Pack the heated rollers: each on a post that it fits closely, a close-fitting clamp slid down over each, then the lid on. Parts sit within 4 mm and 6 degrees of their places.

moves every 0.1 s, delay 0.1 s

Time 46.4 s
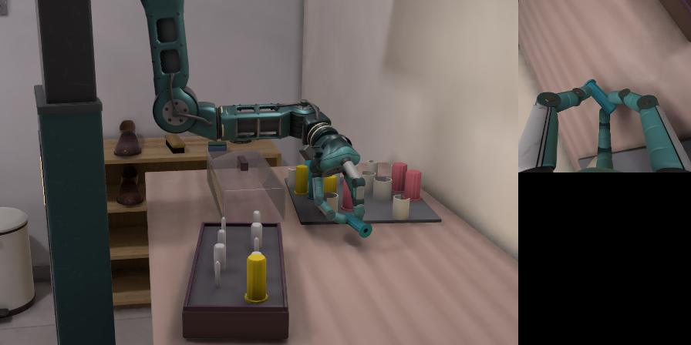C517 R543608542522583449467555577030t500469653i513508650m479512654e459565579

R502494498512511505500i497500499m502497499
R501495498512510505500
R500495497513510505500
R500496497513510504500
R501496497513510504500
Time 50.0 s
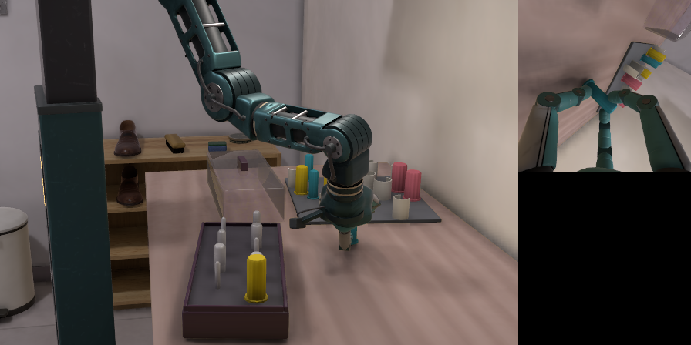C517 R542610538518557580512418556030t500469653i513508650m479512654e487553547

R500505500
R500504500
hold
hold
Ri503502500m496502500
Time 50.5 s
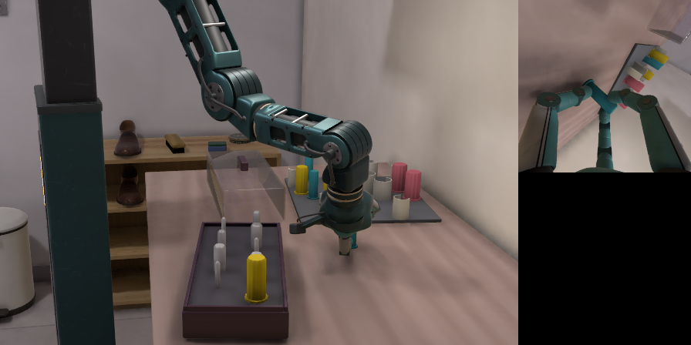C517 R542612538518557580512418556031t500469653i514508650m479512654e487552546

hold
Rm497502499
Ri503502499m497501499
R500500500i504502500m499501499
Ri505503501
Ri507504502
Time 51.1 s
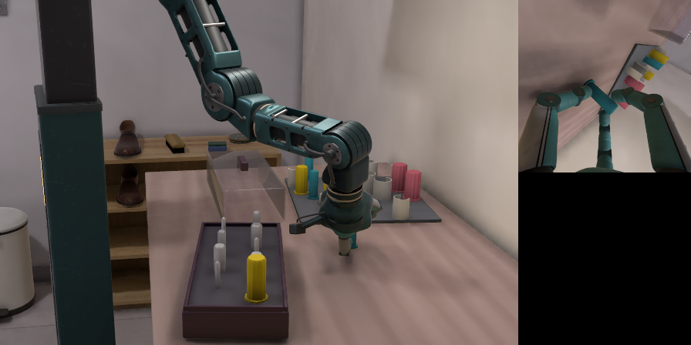C517 R542612538518557580512418556038t500469653i519511650m475514653e487552546

Ri506504502
hold
hold
R500499499
R499496498
R499492496
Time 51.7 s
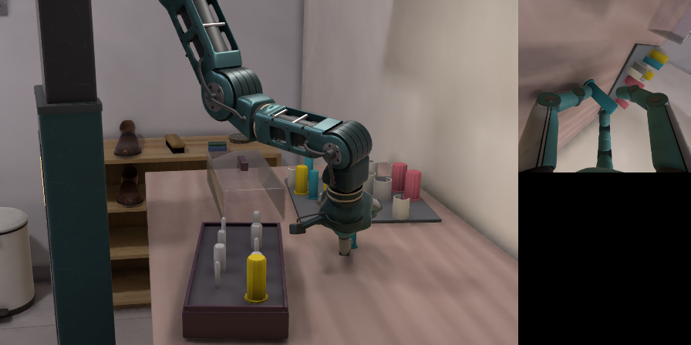C517 R542612537518557580512418556043t500469653i525514652m475514653e487552546

R498489494
R499486493
R498484493
R498484494
R499487495
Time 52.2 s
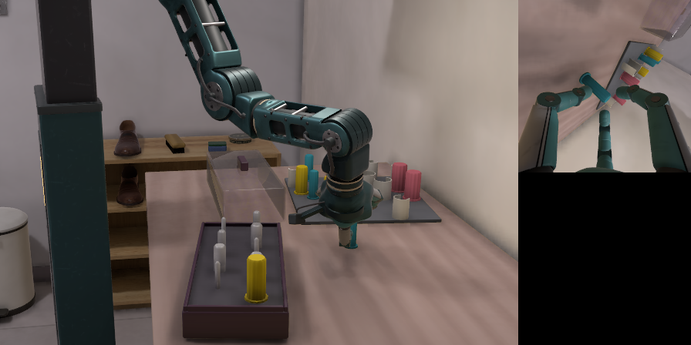C517 R541605534518558580512418556043t500469653i525514652m475514653e487552545

R500491497
R500494498
hold
hold
hold
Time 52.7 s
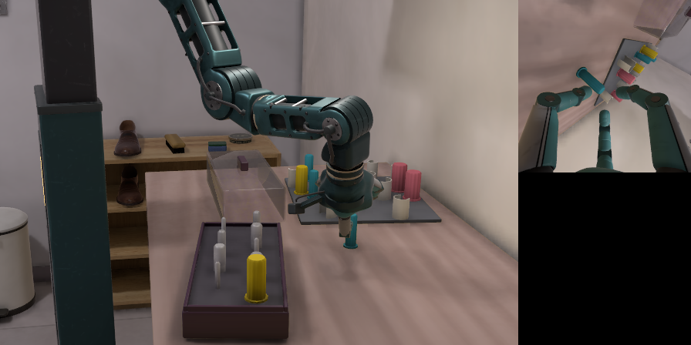C517 R541601533518557580512418556043t500469653i525514652m475514653e487551544

R500500501499499501500t500502500m502499499
R500499501497499503500t500504499i496498499m506496498
R502498503493498504500t500502500i499499501m502499500
R502498504490497506500t500502499i498499499m502499499
R502498505488497507500t500506499i494496498m506496498
R503498506486498508500t500501500i499499500m501500500
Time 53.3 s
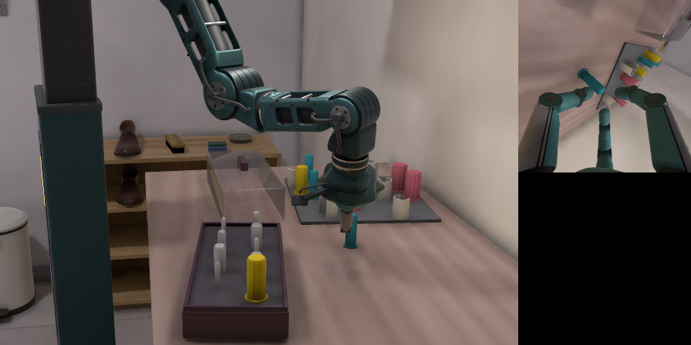C517 R541601534511567573516426566036t500472652i523513652m479512652e489552548

R503498507485498508500t500503499i495497498m504498498
R503498507484498507500t500498501i503502502m495503502
R503498507484498505500
R502498507484498505500
R502498507483499504500m498501500
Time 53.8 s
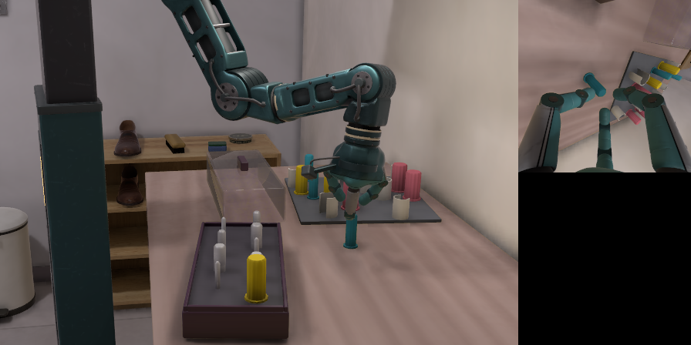C517 R543600537499586550521451585035t500474652i522513652m478513652e491554557

R503498507483499502500
R502499507483499501500
R502498507483500501500
R502499507483500500500
R503499507484500498500
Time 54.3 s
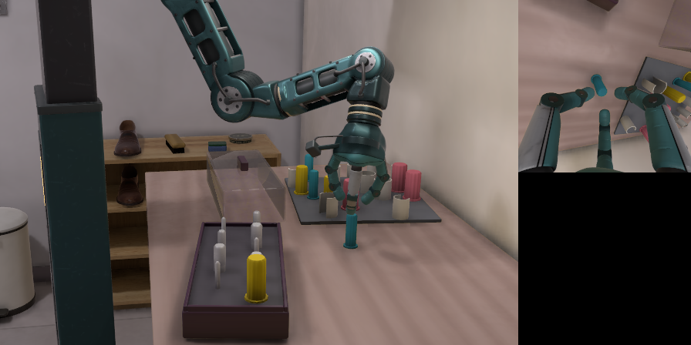C517 R544599539496598520521482596037t500473652i523513653m477513652e489557567

R502501506486500498500
R501504505489501498500
R500508503494500499500
R500510501
R500507499500500500500
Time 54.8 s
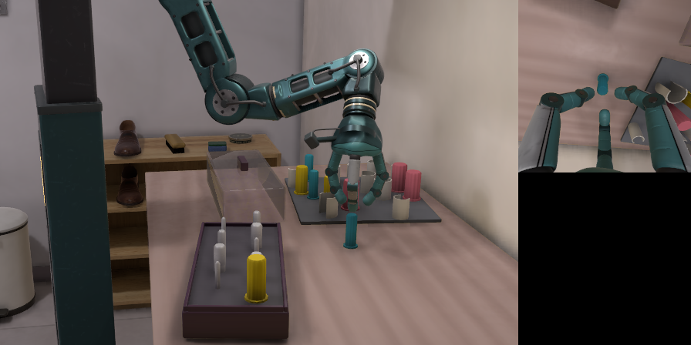C517 R544602541500600500521500598037t500473652i523513653m477513652e485559572

hold
R500500500
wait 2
R499500499500501500500
R498500497
R498500498500501500500
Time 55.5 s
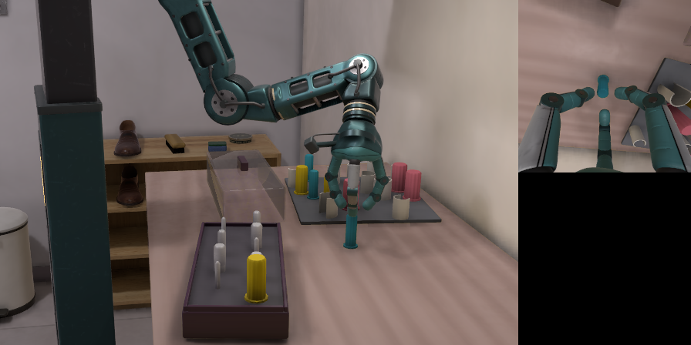C517 R544603541500600500522500598037t500473652i523513653m477513652e485559571

hold
hold
R500507499t500503500i497498500m502499500
R500513499t500505500i495497500m504498500
R499515499t500505500
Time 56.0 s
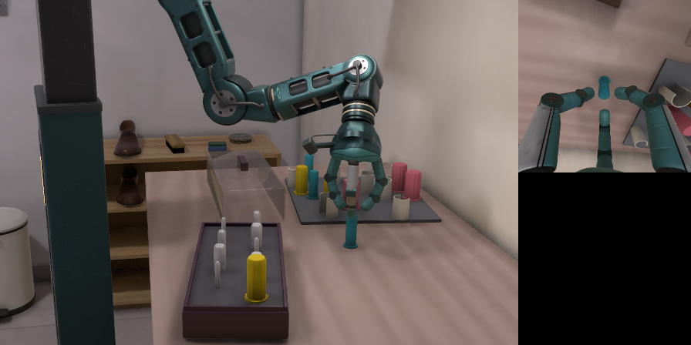C517 R544605540500600500522500597034t500475652i522513653m478513652e484560571

R500513500t500505500i495497499m504498500
R500508500t500505500i495497499m504498500
Rt500505500i495497500m504498500
Rt500505500m504498500
R500498500t500505500i496498500m504498500
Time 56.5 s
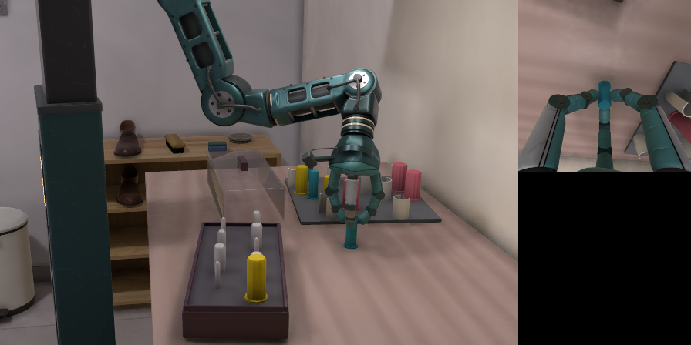C517 R544609540500600500522500597020t500482653i515509653m483510652e484560571

R500492500t500500499i500500499m502499500
R499484499t500504497i493496496m505497497
R493473492t500508495i488493493m510494494
R485466483i489494495m509495495
R475469473t500508497
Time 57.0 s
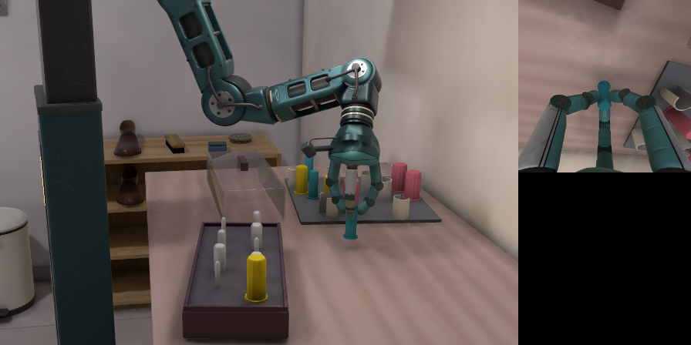C517 R542601538500600500522500597016t500484652i513508652m485509652e483560570

R468476465t500509497i489494495m510494495
R464483460t500510496i488493493m511494494
R463486459t500511495i486492492m512493493
R463488459
R464489459t500509496i489493494m510494495
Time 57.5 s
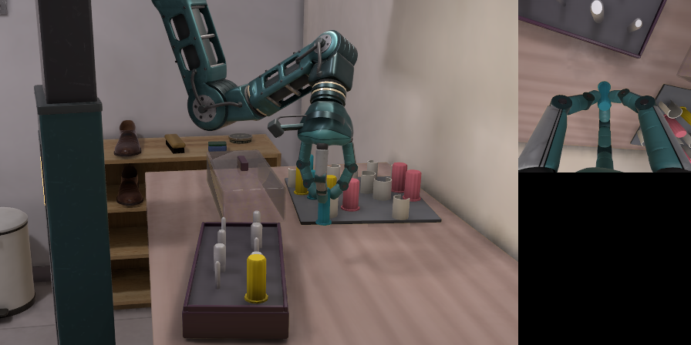C517 R524589517500600500522499597015t500484652i513508652m485509652e477561564

R464490459t500507497i491494495m508495496
R463489459
R463489459i490494495m509495496
R464489459i491494495m508495496
R463489458
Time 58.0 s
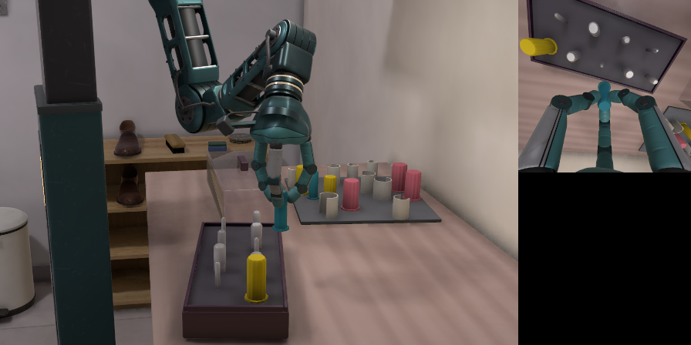C517 R504584495500600501522499597016t500484652i513508652m485509652e472560554

R463491459
R465496461
R469503465t500509496i489493494m511494495
R479510477t500510495i487492493m512493494
R489513488t500511495m513493493
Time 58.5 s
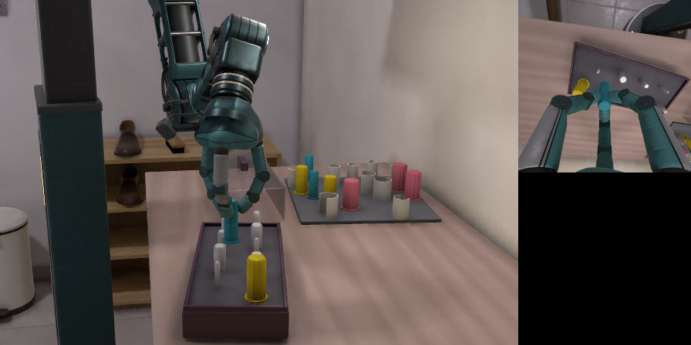C517 R486582474500600501522499597016t500484652i513508652m485509652e468557543

R496510497t500509496i489493494m510494495
Rt500507497i491494495m508495496
Ri491494495
Ri491494495
Ri491494495
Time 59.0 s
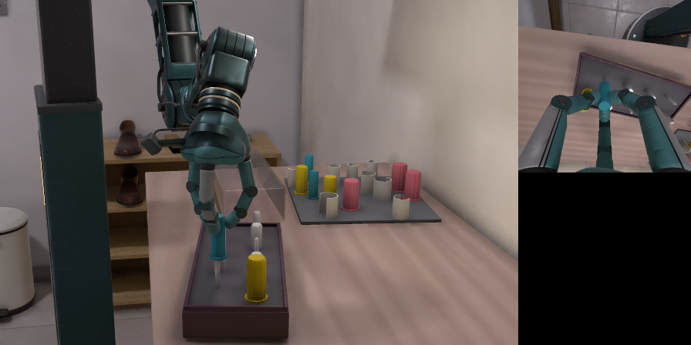C517 R485585472500600500522500597016t500484652i513508652m485509652e467557544

R500503499
R500506499
R500512500
R500517500500499500500
R500521500
R500522500500500500500
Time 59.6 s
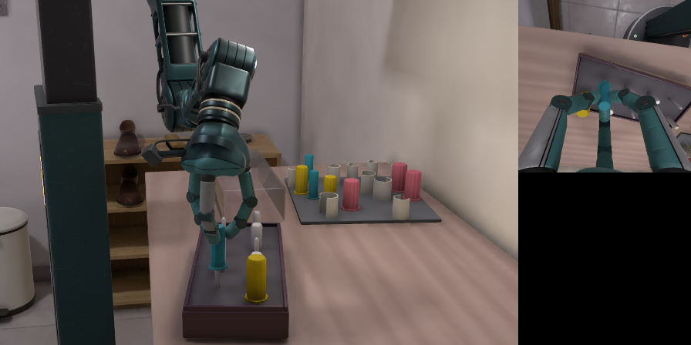C517 R485591472500600500522500598016t500484652i513508652m485509652e466558546

R500518500
R500512500
R500506500
hold
Rt500508496i490493494m510494495
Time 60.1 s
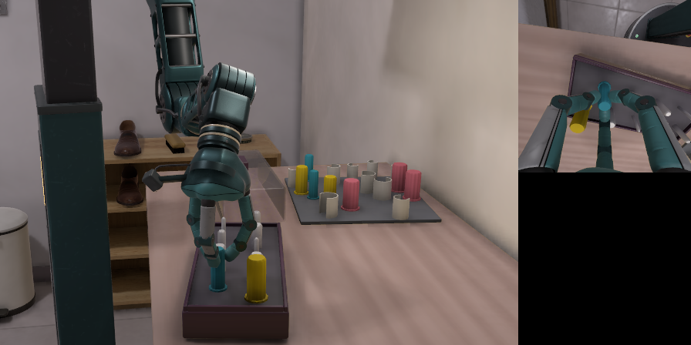C517 R485598472500600500522500598016t500484652i513508652m485509652e466559548

Rt500510496i488492494m511493494
Rt500508496i491494495m509495495
Rt500502499i497498499m503498499
Rt500499500i501500500m499500500
R500500500t500498500i501501500m499501500
R500498500t500498500i502501500m498501500
R501489501t500498500i502501500m498501500
R502480504t500494500i505503500m495503500
R510479517500497500500t500489500i510506500m490506500
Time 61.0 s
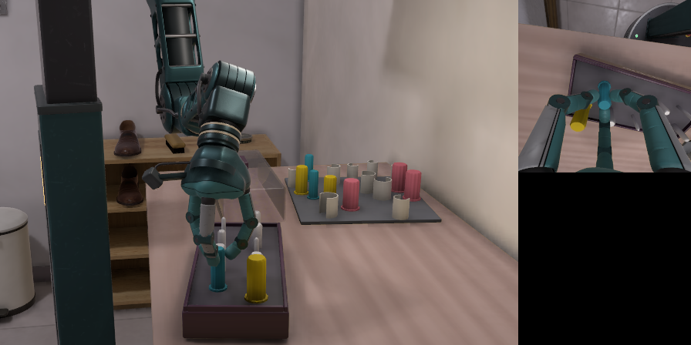C517 R485595472500600500522500598022t500481652i516509652m483510652e466559547

R519484533500495500500t500487500i512507500m489506500
R525492544500492500500i509505500
R528499548500490500500
R528503549501489500500
R528504548501489500500
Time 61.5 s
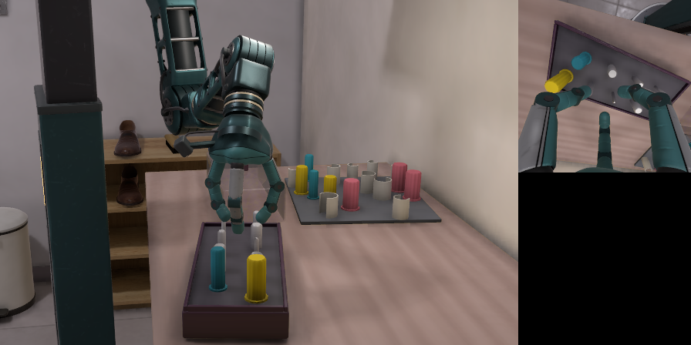C517 R496590492499600499509501600049t500467652i528516652m472516652e466563561

R528503548501489500500
R528503548501489500500
R528504549501489499500
R528504549501489499500
R528503549501489500500
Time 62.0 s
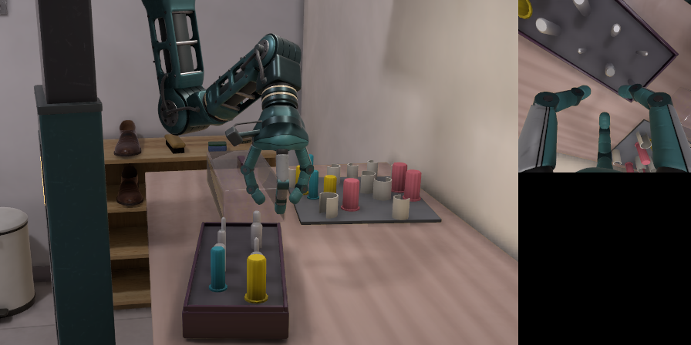C517 R511592519500600500488500599049t500467652i528516652m471517652e462565572

R529503548501489500500
R529503548501489499500
R528504548501489499500
R528504548501489500500
R529503549501489500500
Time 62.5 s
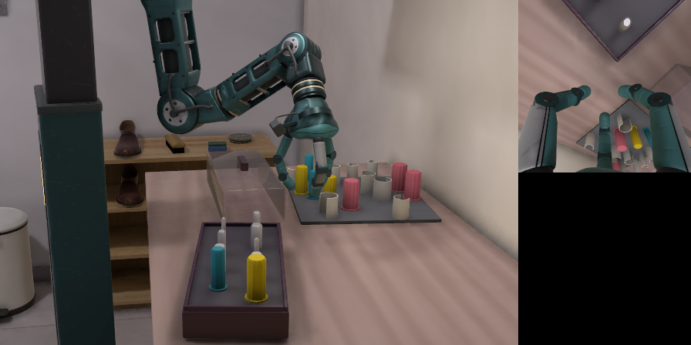C517 R526593545500600500467500595049t500467652i528516652m471517652e463565576

R529503549501489499500
R529503548501489499500
R529503548501489500500
R528503548501489500500
R526506545501490499500
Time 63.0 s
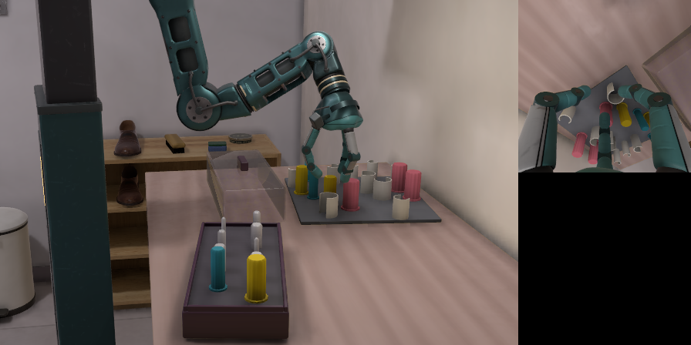C517 R541595572500600500449500586049t500467652i528516652m471517652e473563581

R524509540500491499500
R517512528
R509513515501498500500
R503509505
hold
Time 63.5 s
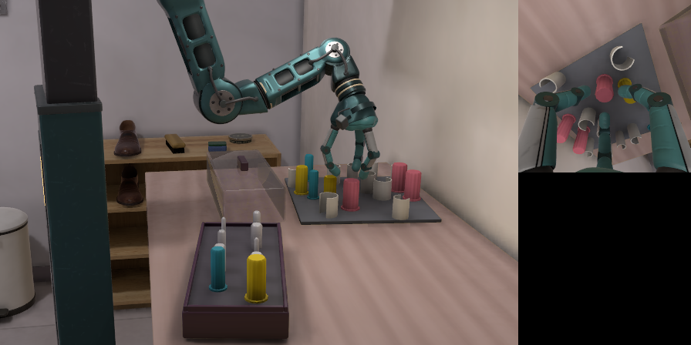C517 R550601588500600500440500580049t500467652i528516652m471517652e478562585

hold
R500500500
R500501500t500503500i498499500m502499500
R500507500t500505500i496498500m504498500
R500513500500501500500
